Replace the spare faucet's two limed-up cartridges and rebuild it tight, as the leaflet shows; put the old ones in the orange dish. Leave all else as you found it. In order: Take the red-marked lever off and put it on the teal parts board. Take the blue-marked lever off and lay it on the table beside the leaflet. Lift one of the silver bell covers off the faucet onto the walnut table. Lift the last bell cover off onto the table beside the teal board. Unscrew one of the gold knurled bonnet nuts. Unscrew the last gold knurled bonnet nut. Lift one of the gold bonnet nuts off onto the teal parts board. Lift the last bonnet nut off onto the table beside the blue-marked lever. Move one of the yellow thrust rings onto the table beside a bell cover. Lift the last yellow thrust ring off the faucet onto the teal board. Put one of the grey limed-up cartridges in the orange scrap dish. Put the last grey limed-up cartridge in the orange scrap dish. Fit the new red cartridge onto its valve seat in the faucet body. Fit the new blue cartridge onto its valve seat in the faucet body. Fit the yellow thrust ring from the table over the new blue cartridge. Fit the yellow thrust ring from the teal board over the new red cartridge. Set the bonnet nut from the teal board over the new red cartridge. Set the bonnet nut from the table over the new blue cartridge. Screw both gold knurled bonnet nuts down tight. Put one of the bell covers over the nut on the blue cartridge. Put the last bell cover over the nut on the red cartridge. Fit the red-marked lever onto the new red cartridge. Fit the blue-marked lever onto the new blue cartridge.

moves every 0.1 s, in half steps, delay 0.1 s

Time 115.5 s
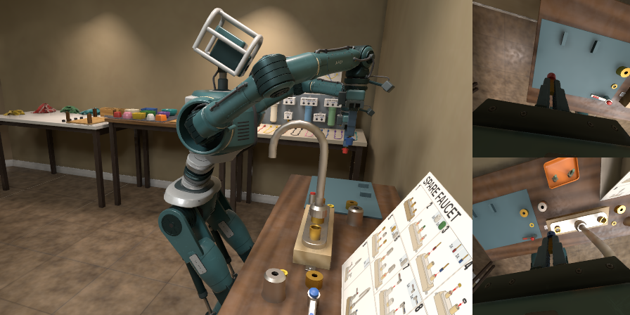C515 R585546479499600500469500405007e522503440 L616573575500600500469500405007e573514634

B504464500
B504463500
B504462500
B504462500
R500500500 B505462500
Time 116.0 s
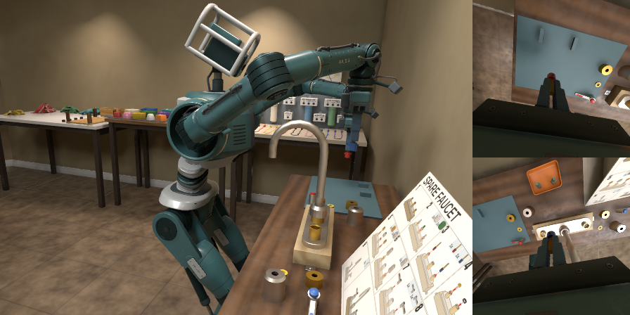C515 R581546460499600500469500405007e518503421 L612573556500600500469500405007e569514615

B505462500
B504463500
B503465500
B503467500
B504470500
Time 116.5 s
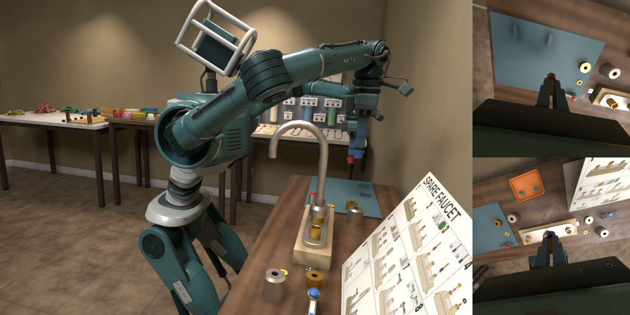C515 R578546441500600500469500405007e514503402 L608573536500600500469500405007e565514596

B503473500
B503477500
B502481500
B502486500
B501490500
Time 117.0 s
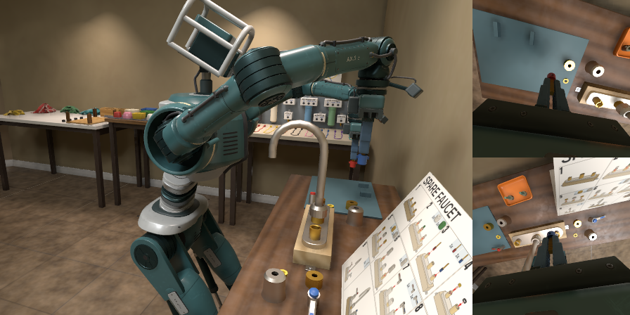C515 R575546429500600500469500405007e512503392 L606573524500600500469500405007e564514586

B500494500
hold
hold
hold
hold
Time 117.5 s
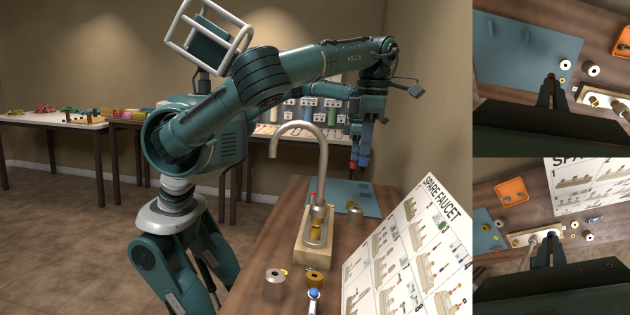C515 R575546427500600500469500405007e511503389 L605573522500600500469500405007e563514583

hold
R492510502 L491500490
R483526507 L479502477
R470548513 L458504458
R458564519 L443506442
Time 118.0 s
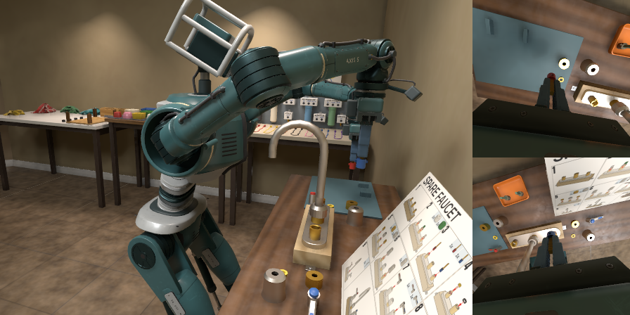C515 R573548427500600500469500405007e511504388 L603573520500600500469500405007e563514583

R450574521 L432506433e507482469
R448578522 L429506429e508478462
R446582522 L429506429498502501500e508480458
R448580522 L431506429e511482451
R458576519 L428506427e509480445
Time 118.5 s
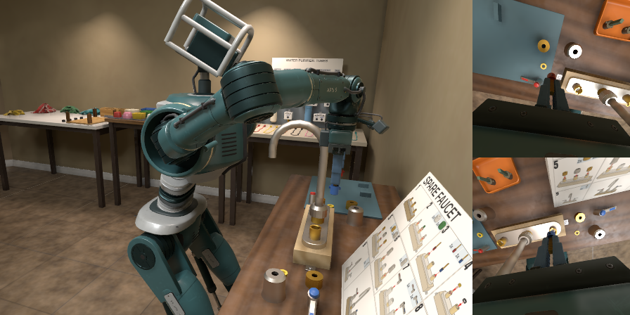C515 R559569433500600500469500405007e506511380 L584575501500600501469501405007e566508571

R469570513 L429510429
R481554508 L438518437
R493534504e504506501 L447526449498500501500
R498518501 L468528468
R500506500 L488526487
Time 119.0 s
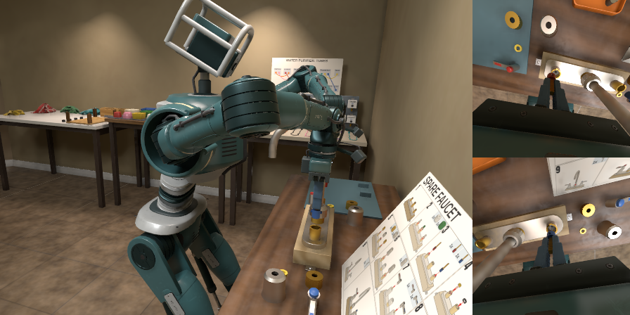C515 R553583436500600500469500405007e507515378 L569579486500600501469501405007e568506559

R500502500 L498518499
L500510500
hold
hold
hold
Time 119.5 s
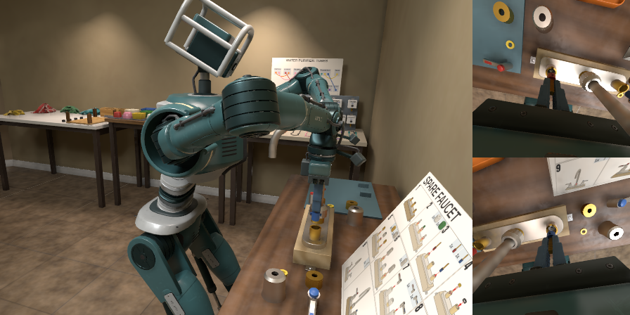C515 R553584436500600500469500405007e507515378 L568583484500600500469500405007e569507556

R501512498 L502512501501500502500
R503524495 L504522501503502503500
R503528495 L502526499
R501524498 L501522498e503504491
R500522500 L500522500e502502493
R500522500 L500522500
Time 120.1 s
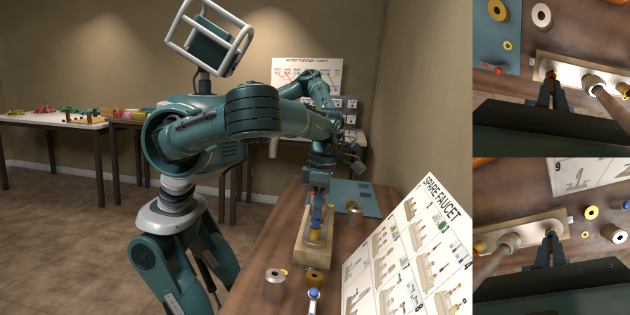C515 R553589435500600501469500405007e508518378 L568588484499600501468501405007e570510555

R500520500 L500520500
R500518500 L500518500
R500512500
hold
hold
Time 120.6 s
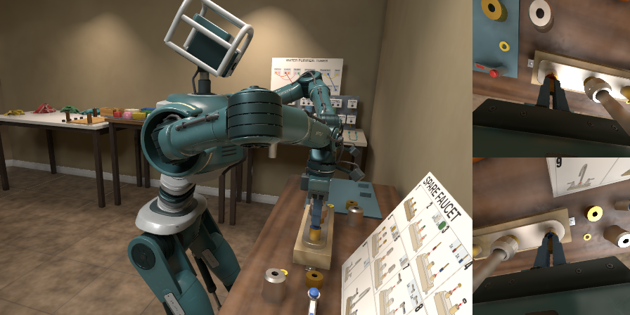C515 R553593435500600500469500405007e509519378 L568592484499600501468501405007e571511554

R500506500500500500517 L500508500500500500517
hold
L500504500
hold
hold
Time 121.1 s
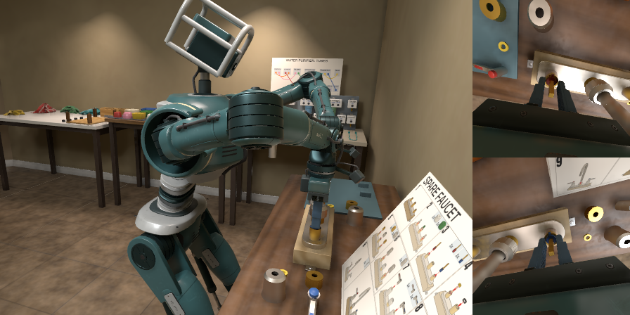C515 R553594435500600500469500405024e509520378 L568593484499600501468501405024e571511554

L500498500
R502494499500498500500 L500492500500502500500
R500482500500494500500 L500482500500506500500
R500464500500484500500 L501468502500514500500
R500444500500474500500 L503450503500522500500
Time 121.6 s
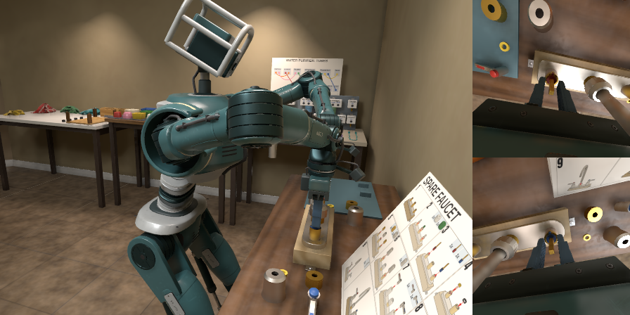C515 R553592435500600500471500404024e509519378 L568591484499600501466501406024e571511554

R492440494500468500520 L508446512500528500520
R478452483500466500500e469484486 L517456528500530500500
R464476469501464502500e455496476 L530478543500532500500
R451498456501464502500 L537498554500534500500
R448518453500464500500 L539518560500534500500e494522558
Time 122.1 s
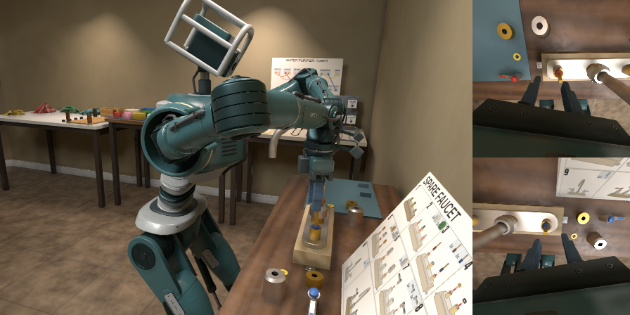C515 R548580431500600501503501400044e498517372 L573580491499600501441500419044e569511566

R452532458498464501500 L539532560500534500500
R458544464498464501500 L535542556501534498500
R465554467500464500500 L534550552501532498500
R468558468501464502500 L530550545502530499500
R468560470499466502500 L526548540500528500500
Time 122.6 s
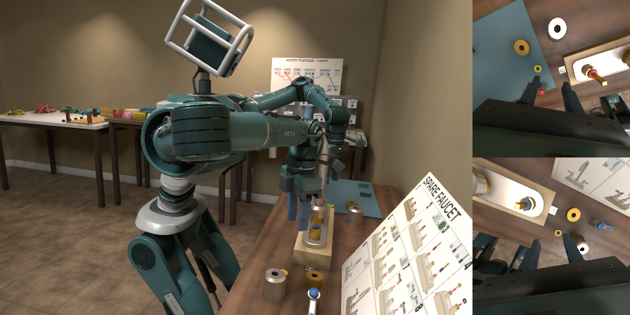C515 R537591420501600500535500406044e485526365 L582590506500600500420500441044e568519578

R474552476498472501500 L522540533499522498500
R483534484500480500500 L513528523499514498500
R489518491500488500500 L508514512500508500500
R494510495 L504506507500504500500
hold
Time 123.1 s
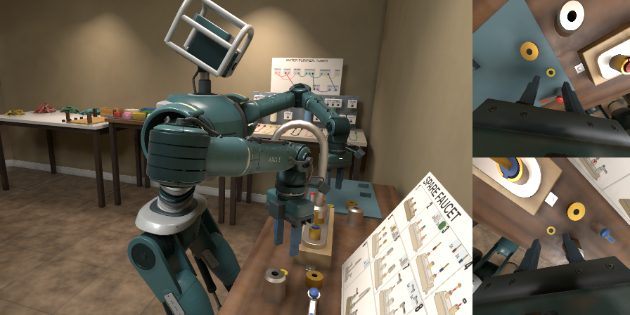C515 R531601415500600500553500415044e480531362 L586598512500600500411500453044e567523582

R500502500500500500500 L500502500500502500500
hold
hold
hold
R500518500 L500518500e503498491
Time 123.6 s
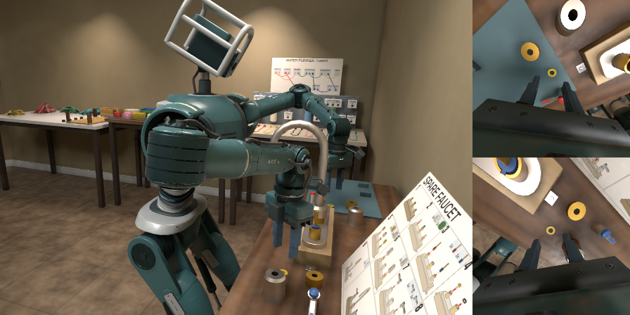C515 R531601415500600500553500415044e480532362 L586598512500600500411500454044e567524582

R500538500 L498538499502500499500e507508489
R499558498e513512500 L498558499e511520488
R500564500 L498566499e513528488
R500552500 L498556501e510522491
R498536501 L498538501
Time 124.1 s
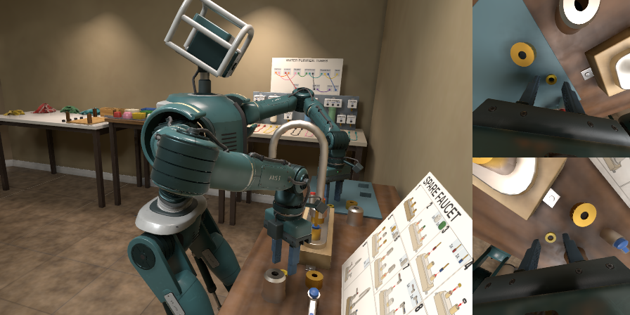C515 R531613416500600500553500415044e483534363 L586610512500600501411500454044e569527580

R498518501 L500516500
hold
hold
R500500500500500500460 L500502500500500500460
R500500500500500500460 L500502500500500500460
R500500500500500500460 L502502501500500500460
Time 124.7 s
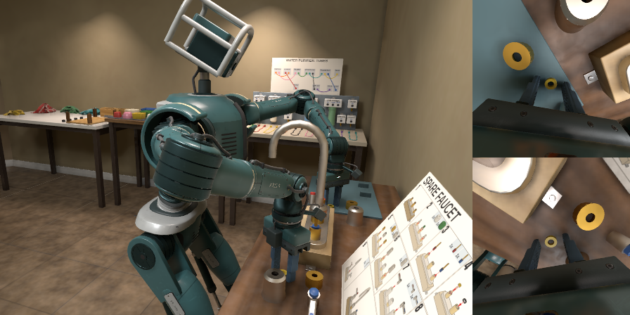C515 R531616416500600500553500415039e484536363 L585614512500600500411500454037e570529579

R500500500500500500466 L502502501500500500467
hold
hold
hold
hold
R502484499500494500500 L501486502499504498500
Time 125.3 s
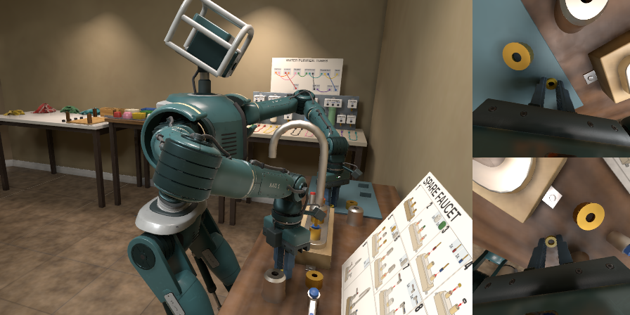C515 R531616416500600500553500415021e484536363 L586614512500600500411500454020e570529579

R502464499500488500500 L501468502499508498500
R500434500500480500500 L500438500500514500500
R498410501500472500500 L499416498501520502500
R501396502500466500500 L499402498500524500500e483458511
R501394504501464502500 L499398496502526499500
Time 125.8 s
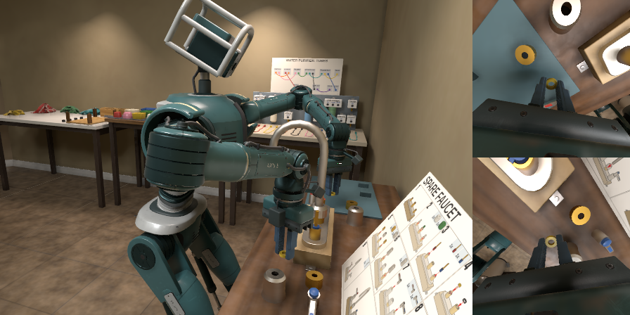C515 R531601415501600500567499426021e480532362 L586599512500600500406500466020e568525581

R507400508501464502500e500458508 L492400486502530499500
R517412516501464502500 L483408472500532500500
R534428530500464500500 L469426451500532500500
R548444542498462501500 L457448433500532500500
R565466556498462501500 L449474419500530500500e515470431
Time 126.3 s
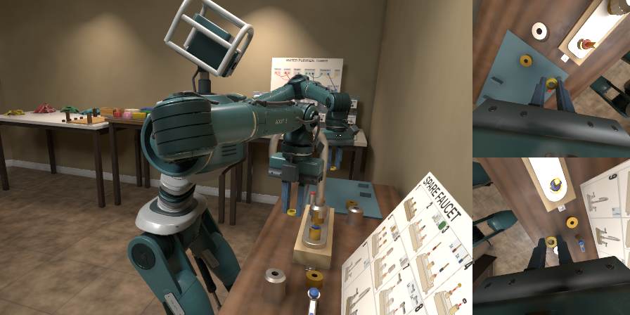C515 R537576421500600500589500455021e487520367 L580575502501600500400501496020e566513576

R574488566500464500500 L448492415500526500500e515474423
R569504563502466499500 L451504421500526500500e516486426
R557514550502468499500 L460510435499524502500e513498438
R536518529499476498500 L475516459498518501500
R514520511499486498500 L489520484498512501500
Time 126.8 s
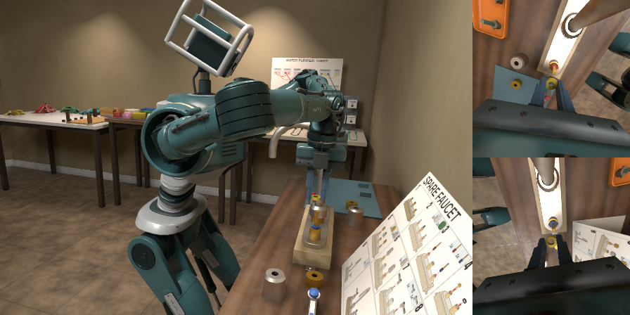C515 R553577435499600500599501483021e506517377 L569576485501600500402501518020e570510559

R502514501 L495516497498508501500
R500508500500496500500 L499508498500504500500
hold
L500502500
hold
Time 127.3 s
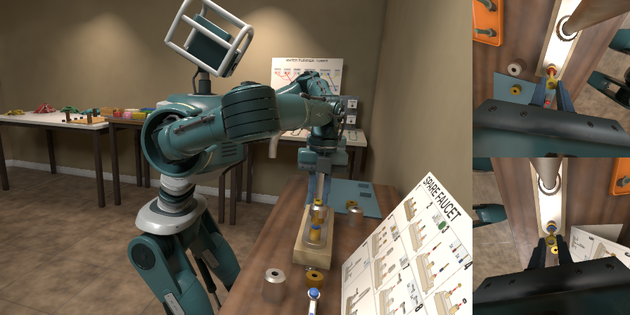C515 R553579435500600499599500487021e507518377 L568578484501600500402501522020e570511558

hold
hold
R502512499e500498500 L501512502501500504500
R501524498502500499500 L501524502504500505500
R501528498 L502528499
R501526498 L500526500502500501500
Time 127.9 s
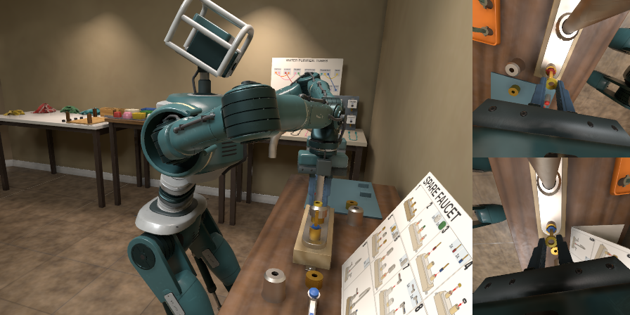C515 R553582435500600500599500487021e507519377 L568581484498600502402498522020e571513557

R500526500 L500528500
R500532500 L500532500
R502540499 L500540500
R500542500 L500544500
R500534500 L500536500e505512494
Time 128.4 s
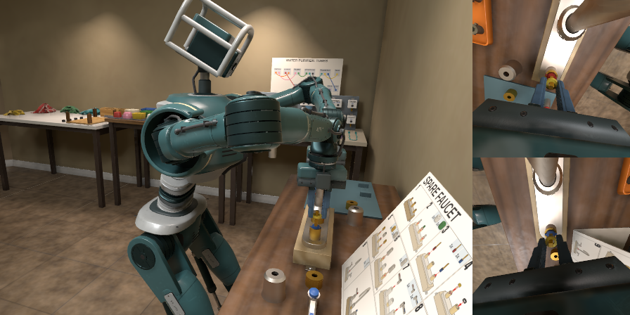C515 R554591435500600500599500487021e509523376 L568590484498600502402497522020e573518556

R500524500 L498524501e502502499
R500512500 L500510500
hold
hold
hold
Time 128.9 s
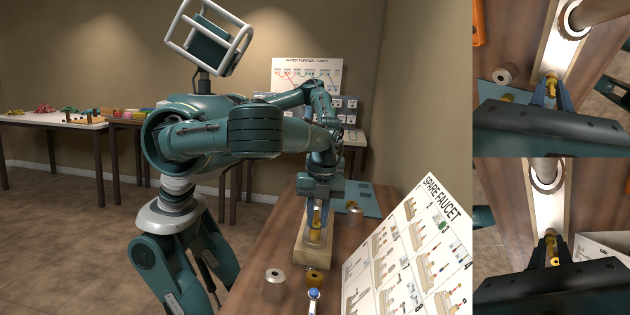C515 R553595435500600500599500487021e509524376 L568594484498600502402498522020e574518555

R500502500500500500513 L500506500500500500514
hold
hold
hold
R500496500500498500500 L500492500500498500500
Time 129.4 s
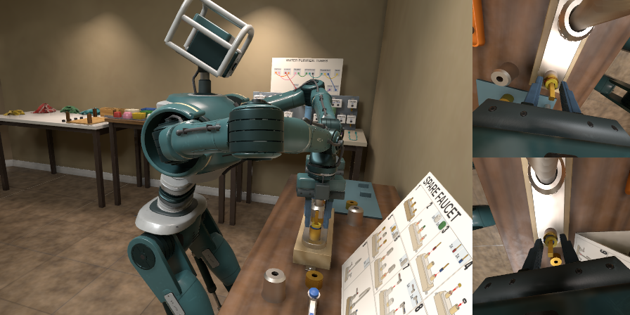C515 R553595435500600500599500487034e509525376 L568595484498600502402497522034e574518555

R500488500500492500500 L502484499500494500500
R500472500500484500500 L502468499500486500500
R500454500500474500500e492476502 L500450500498476501500
R499444498500468500500 L503442503498470501522
R499444496500464500500 L514448511500468500500
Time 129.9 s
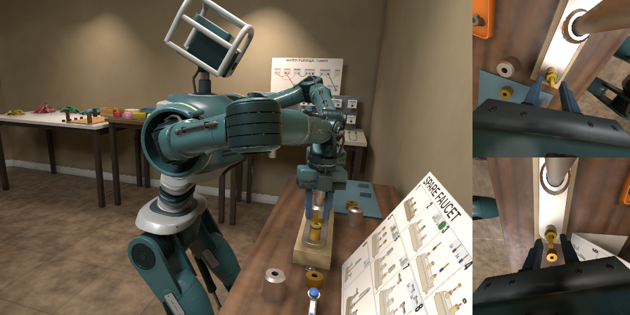C515 R553586435500600500600500505034e508521376 L569585485498600501400498506036e572514557

R495456485501464502522 L526462517500466500500
R493474469501464502500 L541480527499466498500
R489490455500464500500 L551496537499466498500e491498532
R486504446500464500500 L556510542502464499500
R488514445500464500500e459516475 L556520540500464500500
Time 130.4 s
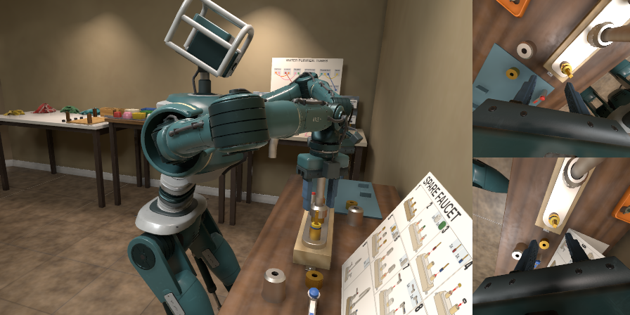C515 R552580428500600500594500534056e502521373 L578580491498600500402499478056e570512563

R489524449500464500500e462514478 L555528538499466498500
R489532455500464500500 L553532537499466498500
R491538461500464500500 L548536536502466499500
R492544465500464500500 L548538536502466499500
R492546467500464500500 L550538535499466498500
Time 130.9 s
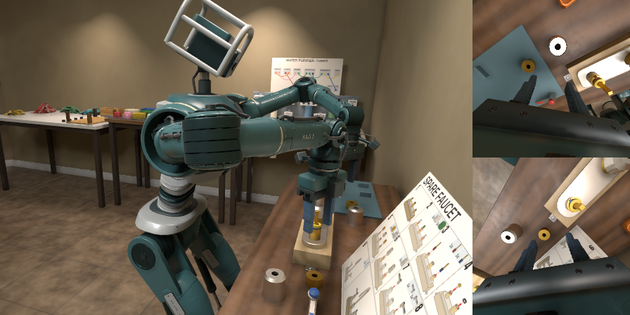C515 R549588415500600501578500563056e493526367 L591588501499600501415499448056e570516570

R492548467500464500500 L548538534499468498500
R493548469500464500500 L543534531499470498500
R494542473500472500500 L535528525499476498500e501508504
R497528482500482500500 L524518518499484498500
R499514490500490500500 L513510509499490498500
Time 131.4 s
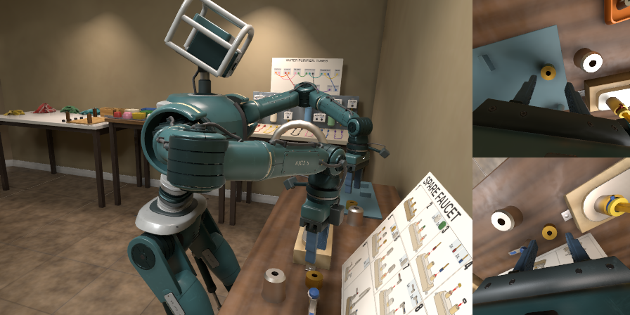C515 R547599408500600501556500583056e487533364 L602597509500600500431500428056e570521573

R498508494499494498500 L506506505
L502502501
hold
L502500499
hold
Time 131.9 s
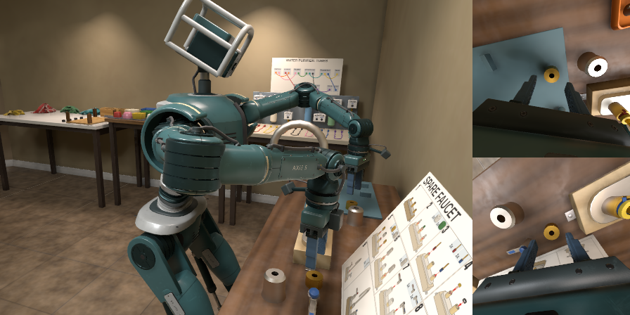C515 R547601407500600501553499585056e486534364 L604598509500600499433500425056e570522573

L500500500
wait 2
R502518499 L496518499
R502538499498500501500 L494538500502500501500
R502558499 L496558499
R502564499e513516502 L500564500500500500500
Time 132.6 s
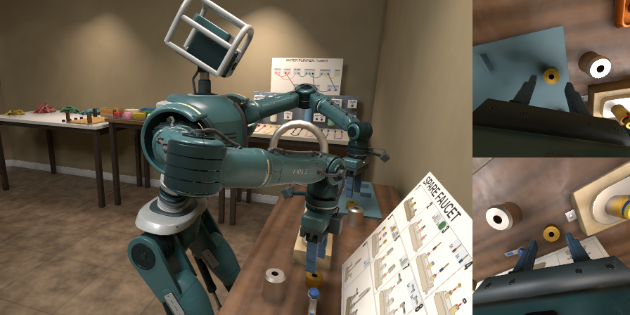C515 R547606406500600500553500585056e488537364 L603603509500600501433500426056e572525572

R502554499e514512504 L501554502
R500534500500500500500 L500536500
R500516500 L500518500
Le501496498
hold
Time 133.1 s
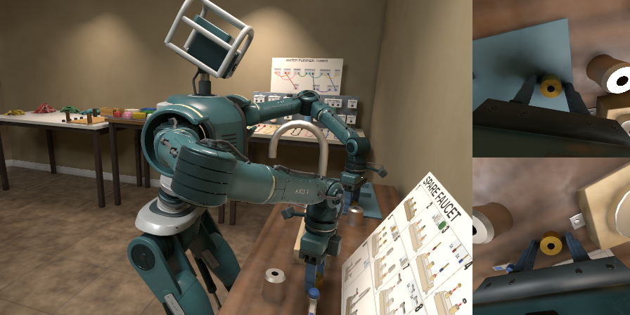C515 R547616407500600500553500585056e490539364 L603613509500600500433500425056e573529571

R500500500500500500460 L499498498500500500460
R500500500500500500460 L498500499500500500460
R500500500500500500460 L500500500500500500460
R500500500500500500460 L500500500500500500460
R500500500500500500463 L500500500500500500490
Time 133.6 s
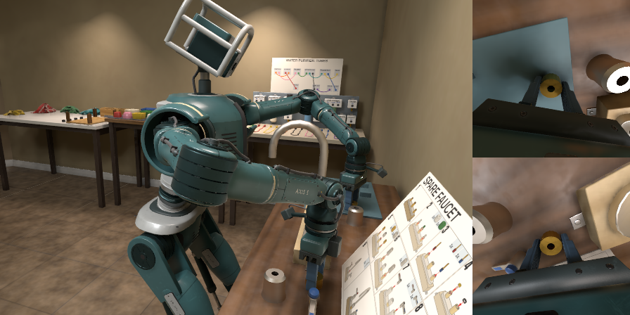C515 R547616407500600500553500585037e490538364 L603613509500600500433500425037e573528571

L500500500500500500490
L500500500500500500490
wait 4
R500486500500494500500 L500484500500496500500
R500468500500486500500 L500466500500488500500
R500442500500476500500 L500436500500478500500
R499420502500468500500 L500414500500472500500e484456511
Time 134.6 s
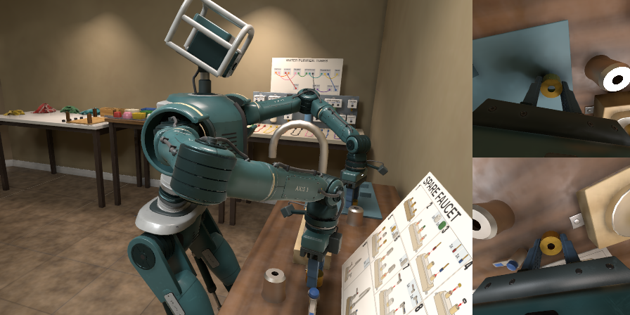C515 R547613406500600500549500587036e489537364 L603610509500600500436500423036e572527571

R499410502500464500500 L498400499500468500500e483450507
R499408502501462502500 L492402494500466500500e483454505
R502416506501462502500 L481412487500464500500e484458501
R504424513500462500500 L470426477500464500500e486460494
R505436525500462500500 L457444467498464501500e490464486
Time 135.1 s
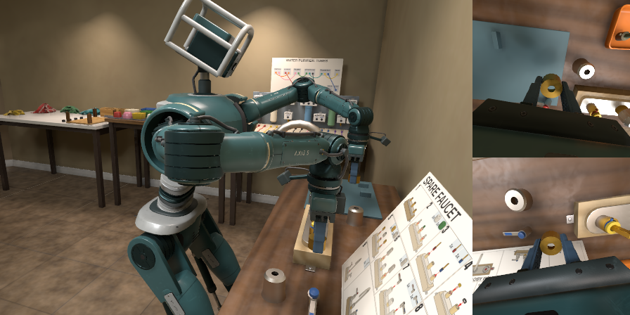C515 R547591407500600500518500598036e486530364 L601586508500600500461501408036e568515573

R509446537500462500500 L446460460498464501500e492468481
R512460553500462500500 L433478451499464502500e494470473
R515472566498464501500 L423488444499466502500
R518486580500464500500 L416496441500466500500
R519496584500462500500 L416500441500466500500
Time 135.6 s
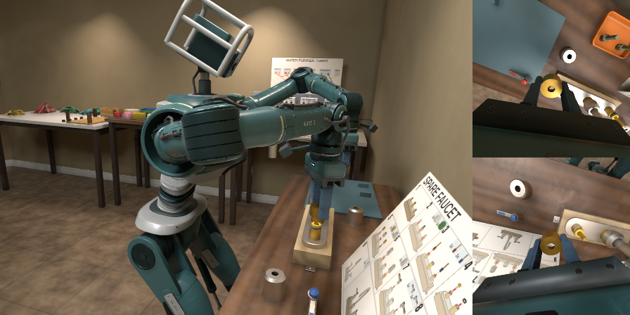C515 R550578421500600499480501598036e498523370 L583577495500600500496500400036e566505565

R517510572500462500500e558490535 L426508447498466501500e495472449
R514522554500462500500e543498525 L439516456498464501500
R507534531502462499500e527510515 L462532472498466501500
R502542514502466499500 L481544487499468502500
R501536504500474500500 L495538497499476502500
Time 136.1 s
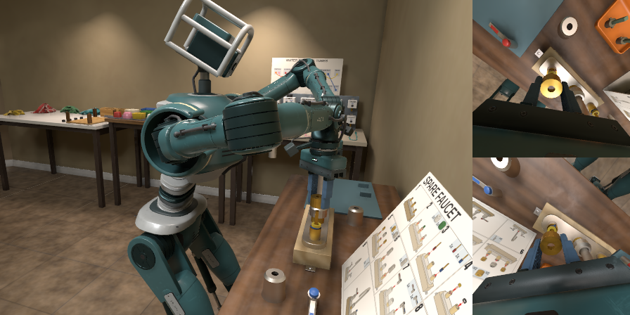C515 R553583435500600500448501585036e509524376 L568582485500600501527501404036e566501554

R500524500500484500500 L500526500500486500500
R500512500500492500500 L500512500500492500500
R499504498500496500500 L500506500
R500502500
R500500500
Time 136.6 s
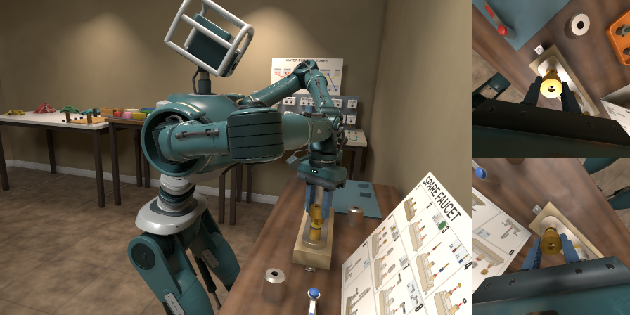C515 R554587435500600500438501579036e509526376 L568587484500600501537501407036e567502553

hold
hold
R500514500 L500514500
R500530500 L502530499501500498500
R500538500 L502538499
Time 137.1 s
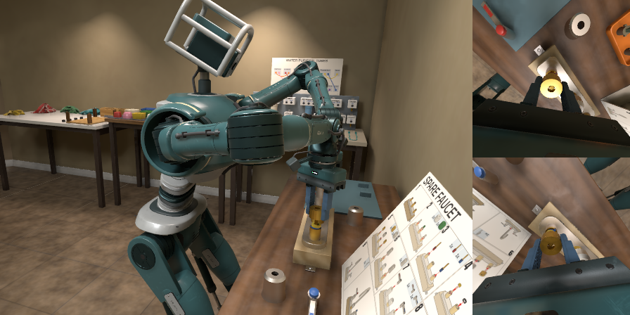C515 R553589436500600500439500579036e509526376 L568589484500600500537501407036e567503553

R499534498502500499500 L499536498502500499500
R500528500 L498528499
R500520500 L500520500
R500512500 L501510502
hold
